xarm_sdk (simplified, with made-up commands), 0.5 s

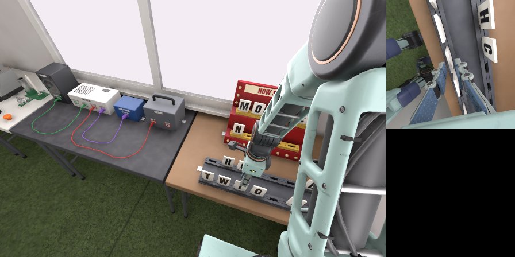R 358 69 112, 1 0 -100, 100 0 1, 20. Base. Camera -5 161 752, 64 22 -74, 32 -95 0
arm.set_servo_cartesian([358.3, 69.3, 111.5, 179.5, 0.2, 90.2])
arm.set_gripper_position(123)
base.move(0.0, 0.0, 0.0)

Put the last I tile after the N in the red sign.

arm.set_servo_cartesian([358.2, 69.7, 86.9, 179.6, 0.1, 90.2])
base.move(-0.1, 0.2, 0.0)
